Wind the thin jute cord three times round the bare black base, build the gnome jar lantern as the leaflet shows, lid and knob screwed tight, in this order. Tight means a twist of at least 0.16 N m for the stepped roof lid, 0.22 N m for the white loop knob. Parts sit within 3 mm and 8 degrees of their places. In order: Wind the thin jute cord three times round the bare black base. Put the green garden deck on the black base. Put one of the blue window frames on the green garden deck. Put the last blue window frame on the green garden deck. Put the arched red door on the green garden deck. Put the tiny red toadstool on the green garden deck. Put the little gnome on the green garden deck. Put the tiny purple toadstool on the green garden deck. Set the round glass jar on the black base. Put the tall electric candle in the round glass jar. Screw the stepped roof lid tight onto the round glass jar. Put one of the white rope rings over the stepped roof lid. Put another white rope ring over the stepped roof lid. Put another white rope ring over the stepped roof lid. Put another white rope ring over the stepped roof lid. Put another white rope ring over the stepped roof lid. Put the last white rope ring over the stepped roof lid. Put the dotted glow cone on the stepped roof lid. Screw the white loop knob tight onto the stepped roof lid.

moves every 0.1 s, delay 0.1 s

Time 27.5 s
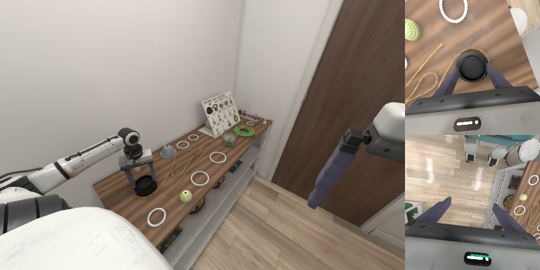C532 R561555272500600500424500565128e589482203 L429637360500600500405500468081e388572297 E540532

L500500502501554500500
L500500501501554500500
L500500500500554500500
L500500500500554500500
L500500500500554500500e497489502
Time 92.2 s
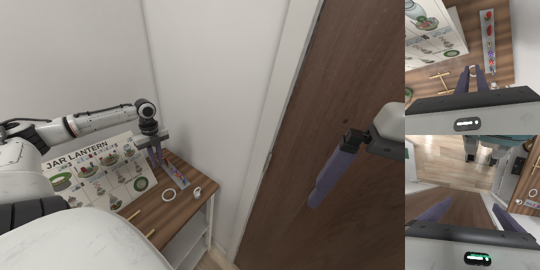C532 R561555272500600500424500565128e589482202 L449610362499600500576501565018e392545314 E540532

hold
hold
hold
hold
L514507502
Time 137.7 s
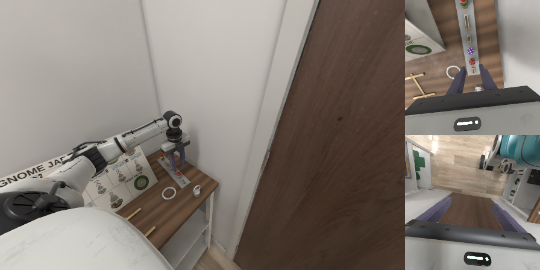C532 R594555220500600500424500565128e607513151 L470625373500600500574500567041e414570324 E540532

L497526503
L499526501
L500522500
L500516500
L500509500
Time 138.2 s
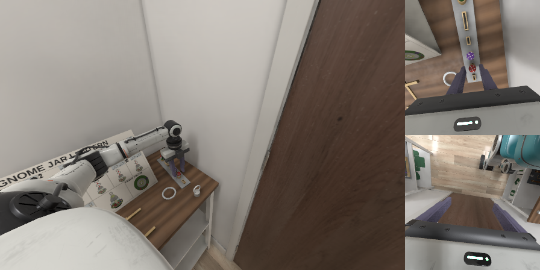C532 R594555220500600500424500565128e606513151 L469637374500600500575500566041e414573323 E540532

hold
hold
L500500500500500500460
hold
hold
hold
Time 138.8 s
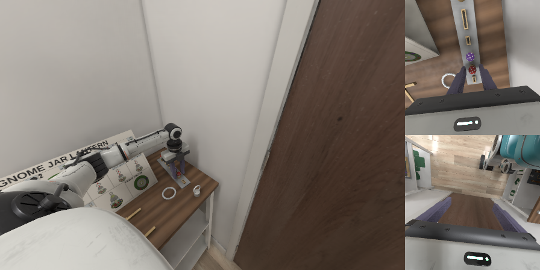C532 R594555220500600500424500565128e607513151 L469640374500600500575500566030e414574323 E540532

hold
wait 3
L500490500
L500479500
L499470500500499500500
L496466497500497500500
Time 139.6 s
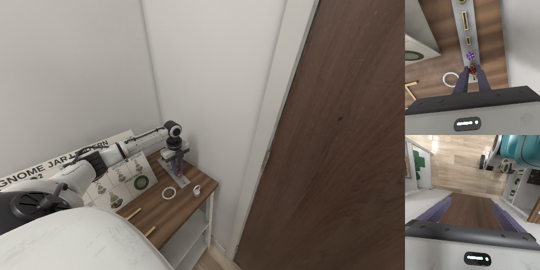C532 R594555220500600500424500565128e606513151 L469635374500600500575500566022e414572323 E540532

L486466488500488500500
L476470479500479500500
L475479479499479500500
L480486483498483500500
L483489486499486500500
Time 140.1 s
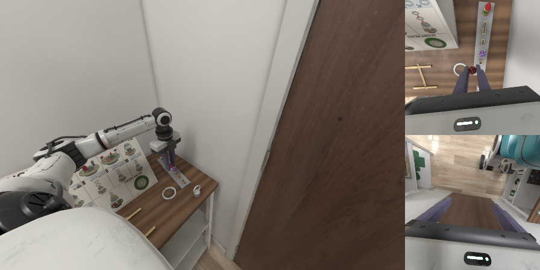C532 R594555221500600500424500565128e607513151 L461619368500600501557499582022e403561320 E540532

L484489487500487500500
L484488485499486500500e485424490
L482485482499483500500e494411486
L477482481500479499500
L475483480500478499500
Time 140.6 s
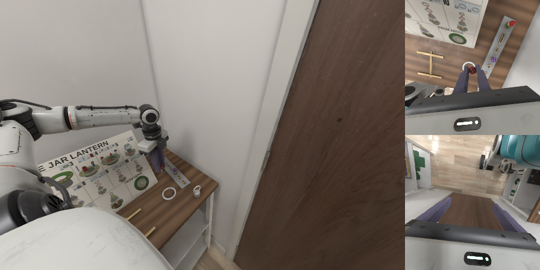C532 R594556220500600500424500565128e607513151 L451613359499600501531500595022e394528314 E540532

L476484482499480499500
L481488484499485500500
L490494491499492500500
L497498497
hold
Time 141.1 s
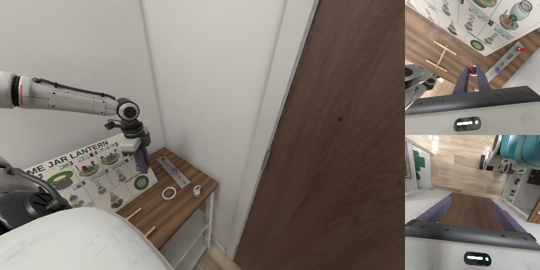C532 R594555221500600500424500565128e607513151 L441605351500600500500500600022e392508302 E540532

L500500501
hold
B497500500
B493500500
B488500500
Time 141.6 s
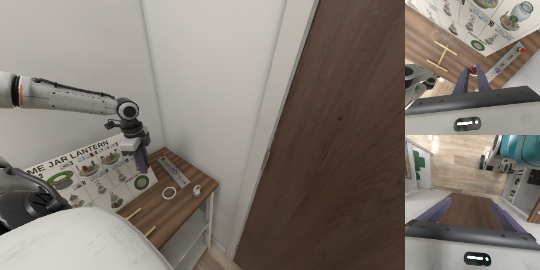C532 R594555220500600500424500565128e607513151 L440605351500600500500500600022e392508302 E540532

B483500500
B478500500
B474500500
B470500499
B465500499
